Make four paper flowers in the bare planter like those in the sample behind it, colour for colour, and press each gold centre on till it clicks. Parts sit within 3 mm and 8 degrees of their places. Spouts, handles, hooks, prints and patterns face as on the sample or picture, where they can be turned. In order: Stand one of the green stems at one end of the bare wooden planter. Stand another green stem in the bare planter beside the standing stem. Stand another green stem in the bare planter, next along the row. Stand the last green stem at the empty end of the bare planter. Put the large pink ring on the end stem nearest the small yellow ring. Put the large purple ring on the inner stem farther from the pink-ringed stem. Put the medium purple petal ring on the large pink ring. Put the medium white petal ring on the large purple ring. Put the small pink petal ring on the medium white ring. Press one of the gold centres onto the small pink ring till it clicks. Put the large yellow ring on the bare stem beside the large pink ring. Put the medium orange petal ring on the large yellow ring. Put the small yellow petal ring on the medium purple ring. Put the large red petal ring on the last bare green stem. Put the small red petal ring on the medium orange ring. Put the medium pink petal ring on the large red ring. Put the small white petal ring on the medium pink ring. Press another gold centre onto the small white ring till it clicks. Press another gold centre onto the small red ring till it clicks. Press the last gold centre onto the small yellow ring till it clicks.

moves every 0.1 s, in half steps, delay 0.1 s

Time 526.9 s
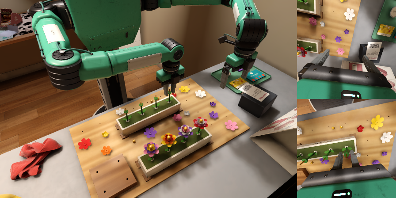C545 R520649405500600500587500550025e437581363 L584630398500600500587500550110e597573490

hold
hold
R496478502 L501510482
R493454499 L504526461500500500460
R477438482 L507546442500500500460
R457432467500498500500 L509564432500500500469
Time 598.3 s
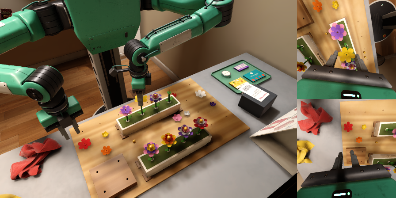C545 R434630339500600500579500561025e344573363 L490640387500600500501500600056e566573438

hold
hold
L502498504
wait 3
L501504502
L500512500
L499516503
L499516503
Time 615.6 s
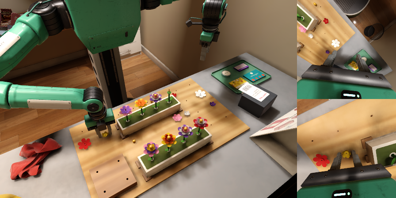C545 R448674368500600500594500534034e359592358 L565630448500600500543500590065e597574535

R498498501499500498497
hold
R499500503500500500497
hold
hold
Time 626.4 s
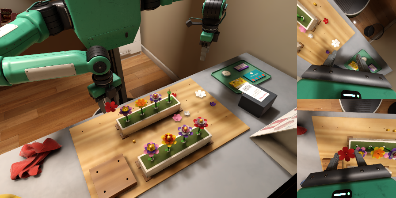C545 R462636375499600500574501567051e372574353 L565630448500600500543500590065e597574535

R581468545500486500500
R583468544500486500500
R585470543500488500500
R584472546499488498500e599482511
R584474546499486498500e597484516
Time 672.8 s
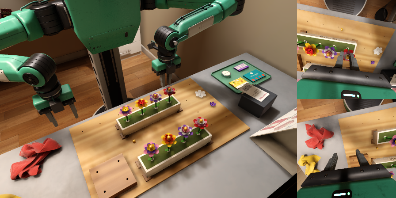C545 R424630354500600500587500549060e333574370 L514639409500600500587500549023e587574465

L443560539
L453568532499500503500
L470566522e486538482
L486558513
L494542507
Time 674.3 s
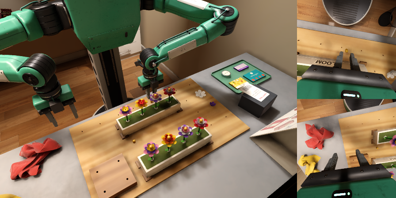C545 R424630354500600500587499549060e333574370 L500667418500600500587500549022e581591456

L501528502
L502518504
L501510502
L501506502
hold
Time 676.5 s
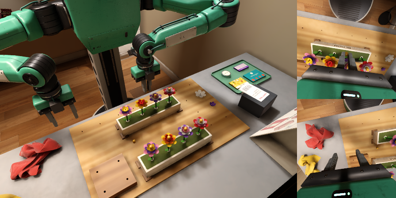C545 R424630353500600500587500549060e333574370 L495641402500600500587500549011e576578448

L476460432
L481478443e463482466
L489498465e478494479
L495512489
L500514500
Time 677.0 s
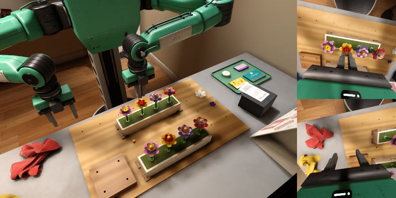C545 R424630353500600500587499549060e333574370 L489635387500600500587500549011e566573439

L501510502
hold
hold
hold
L502498504
hold
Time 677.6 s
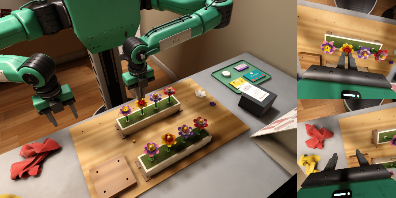C545 R424630353500600500587499549060e333573370 L489637387500600500587500549011e566574438

hold
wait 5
L501508502
L503516501
L503518501
L502518504
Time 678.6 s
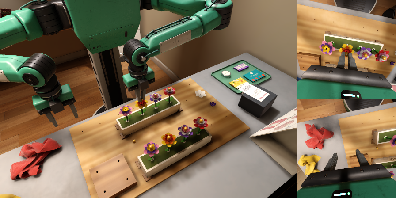C545 R424630353500600500587499549060e333573370 L490640386500600500587500549011e566576438

L500518504
L498518505
L498518505
L500526504
L502530504
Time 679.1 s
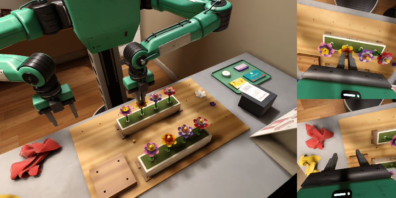C545 R424630354501600500587499549060e333573370 L489643387500600499587500549011e566578438

L503532503
hold
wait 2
L504522505
L502514505
L502504505
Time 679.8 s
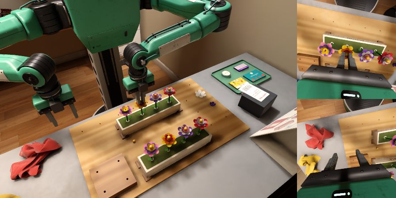C545 R424630354500600500587499549060e333573370 L489643386500600499587500549011e566578438

L502496505
L500490504
L500488504
L500490504
hold
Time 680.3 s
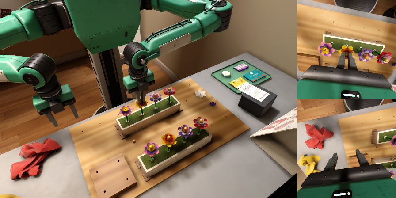C545 R424630353500600500587499549060e333573370 L489642387500600500587500549011e566578438

hold
hold
L501502502497500499509
L501506502495500498500
L502506504497500497500
L502504504499500498509
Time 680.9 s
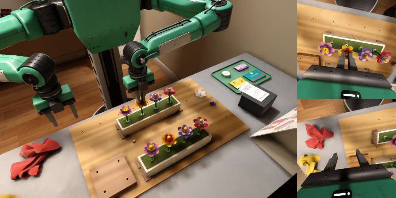C545 R424630353500600500587499549060e333573370 L489642387501600498587500549011e566577438

L501502502
hold
hold
hold
L501498502500500500510
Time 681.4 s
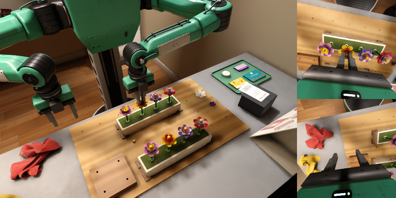C545 R424630353500600500587499549060e333573370 L489643387502600498587500549011e566578438

L501498502500500500508
hold
hold
hold
hold
Re505500498 L500478504501500502500e500486500
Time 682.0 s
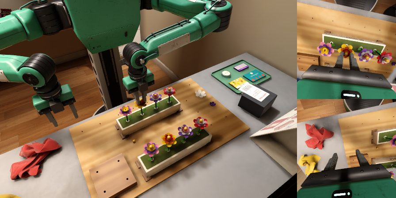C545 R424630354500600500587499549060e333573370 L489643386502600498587499549019e566578438

L497462499503500503503
L490476467
L479502433
L472526418
L473542420500500500500
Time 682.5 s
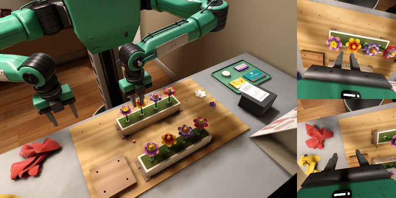C545 R424630354500600500587500549060e333573370 L486639376500600500587500549022e561576434

L477558429
L482568440e444536468
L488570459
L492564477
L496550491
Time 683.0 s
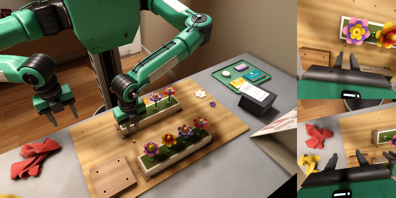C545 R424630353500600500587499549060e333574370 L481657360500600501587499549022e546585425

L501532497
L502516504
L502508504
hold
hold
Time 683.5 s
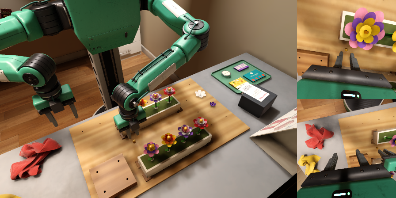C545 R424630354500600500587500549060e333573370 L481664359500600500587499549022e544590424

hold
L498518501
L500538500
L501542502
L501532502
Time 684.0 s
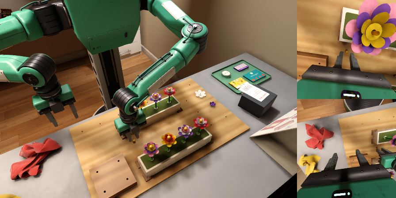C545 R424630353500600500587499549060e333574370 L481669358500600500587499549022e543593424

L500522504
L502510504e495502498
L501504502
hold
hold
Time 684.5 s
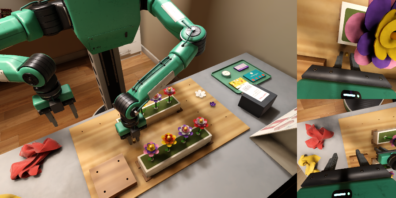C545 R424630354500600500587500549060e333573370 L481674358500600500587499549022e542596424

L502496504500500500477
hold
hold
hold
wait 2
L501478502
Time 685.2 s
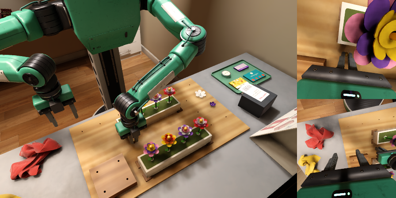C545 R424630353500600500587499549060e333573370 L481674359501600500587499549011e542596424

L500454504
L500428509
L498410514e513452501
L493398523e517442503
L489398535e518444505
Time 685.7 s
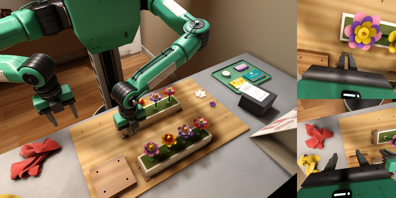C545 R424630353500600500587499549060e333573370 L480659360500600500587500549011e545588424

L485404546e518450507
L483414556e517458510
L482434563e518466512
L482462563e512482508
L487492541e506496504
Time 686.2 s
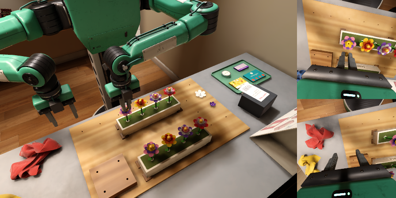C545 R424630354500600500587499549060e333573370 L476635373500600500587500549011e551574427

L495514518
L499520507
L499512503
hold
hold
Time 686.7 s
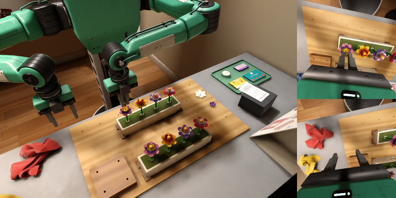C545 R424630353500600500587499549060e333573370 L474637378500600500587499549011e551575428

hold
hold
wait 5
L500508500
L499516498
L500520500
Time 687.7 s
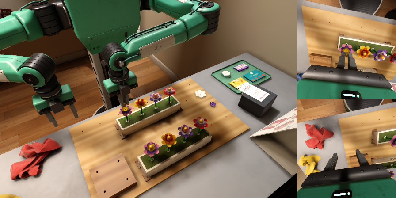C545 R424630354500600500587499549060e333573370 L474638378500600500587499549011e551575427

L501518502
L501518506
L501518508
L501518506
L502524504
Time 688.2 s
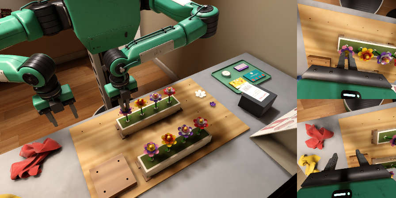C545 R424630354500600500587499549060e333573370 L474643378500600500587500549011e551578427

L502530504
L503532503
hold
hold
hold
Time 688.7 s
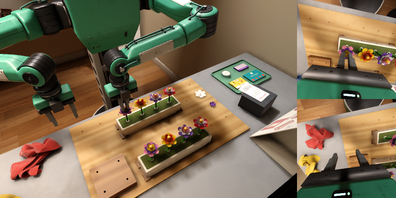C545 R424630354500600500587500549060e333573370 L473643378500600499587500549011e551579427

L504524505
L504514505
L503506503
L502496504
L500492504
L500488504
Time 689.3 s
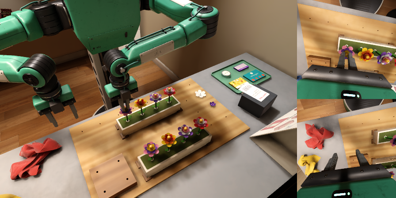C545 R424630353500600500587499549060e333574370 L474643378500600501587500549011e551579427

hold
L502494504
hold
hold
hold
L501502502497500499509
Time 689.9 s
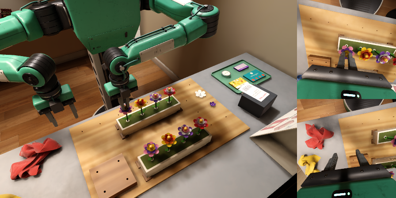C545 R424630353500600500587499549060e333573370 L474641378500600500587500549011e551578427

L501504502495500498500
L502506504
L502504504497500499509
L501502502
L501500502
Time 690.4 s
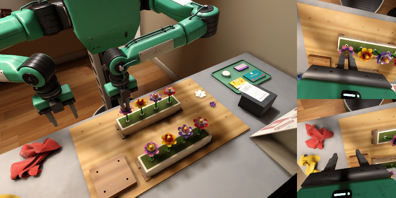C545 R424630354500600500587499549060e333573370 L474643378501600498587500549011e551578427

hold
hold
L502498504500500500510
L502498504500500500508
hold
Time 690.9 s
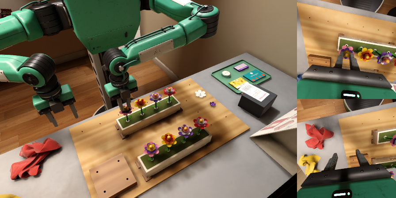C545 R424630353500600500587499549060e333573370 L474643378502600498587500549021e551578427

hold
hold
hold
Re505500498 L499480503503500501500e497486499
L500462504505502502500
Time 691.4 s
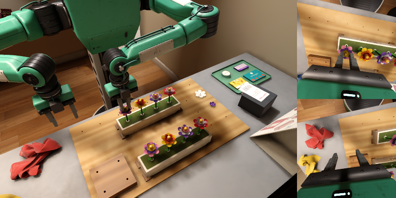C545 R424630353500600500587499549060e333573370 L474643378502600498587500549019e551578427

L508462508503514503500
L516474511501526502504
L522484514500532500500
L524490515500534500500
L524494515500534500500
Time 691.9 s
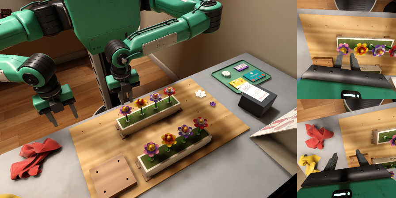C545 R424630354500600500587500549060e333573370 L477635379500600500594500534023e554574429

L524496515500534500500
L525496517500534500500
L525496517500534500500e520494515
L524498515500534500500
L524498515500534500500
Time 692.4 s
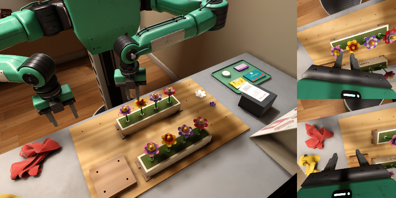C545 R424630354500600500587499549060e333573370 L483634383500600500600500501023e561574434

L524502515500532500500
L523506516500532500500
L516512511500522500500
L507516506500512500500
L502514504
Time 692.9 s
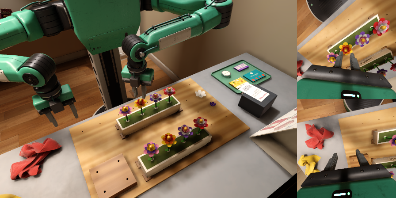C545 R424630354500600500587500549060e333573370 L489636387500600500596500473023e566575438

L502508504
hold
hold
hold
hold
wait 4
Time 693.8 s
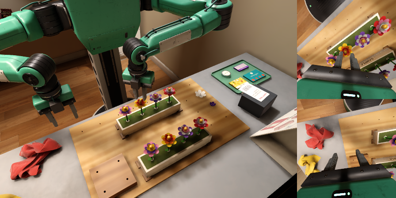C545 R424630353500600500587499549060e333573370 L489638387500600500596500471023e566576438

L499508503
L499518503
L499520503
L501516502
L505508502
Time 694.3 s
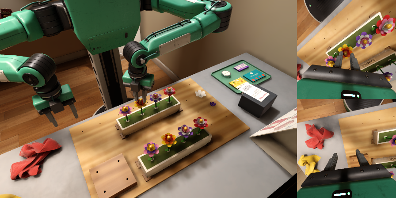C545 R424630353500600500587499549060e333573370 L489642387500600500596500471023e566578438

L507502501
L507500501
hold
L503498501
L503498501
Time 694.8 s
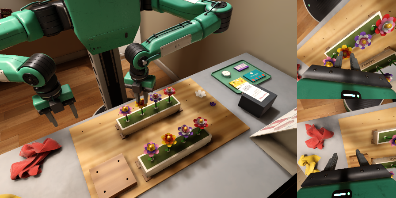C545 R424630354500600500587500549060e333573370 L490643386500600500596500471023e566579438

hold
L503498503
hold
hold
L497498503
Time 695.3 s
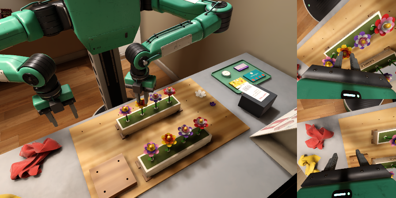C545 R424630354500600500587499549060e333573370 L491643386500600500596500471023e566579439

L495496504
L495490504
L497486503
L500488504
hold
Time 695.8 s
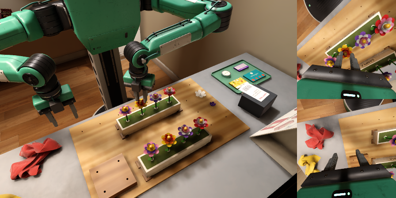C545 R424630353500600500587499549060e333573370 L490641386500600500596500471023e566578438

hold
hold
L501478502e500484500
L501458502500498500500e500474500
Re503504497 L500456504500488500500e498476501
L501466506500474500540
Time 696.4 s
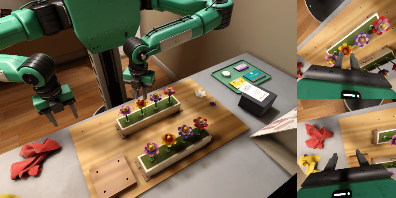C545 R424630353500600500587499549060e333572370 L490636386500600500596500471023e566575438

L503470507500468500540
L505470511500466500540
L507476515500464500540
L507478516500464500528
L506478519500466500500
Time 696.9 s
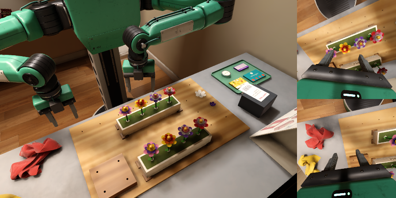C545 R424630353500600500587499549060e333573370 L491628388500600500600500501092e567570440

L507480521500466500500
L510482522500466500500
L510484522500466500500e510482513
L508486523500468500500e510482513
L507490521500470500500e509492511
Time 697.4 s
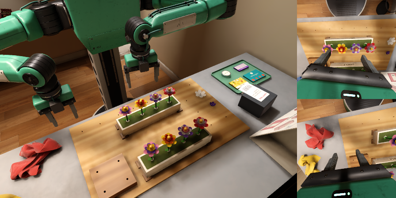C545 R424630354500600500587499549060e333573370 L493623393500600500594500533100e570567443

L506496517500478500500e508500508
L505498511500488500500
hold
L502500504
hold
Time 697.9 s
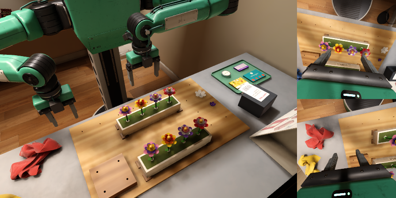C545 R424630353500600500587500549060e333573370 L494622397500600500587500549100e572565446

hold
hold
hold
hold
hold
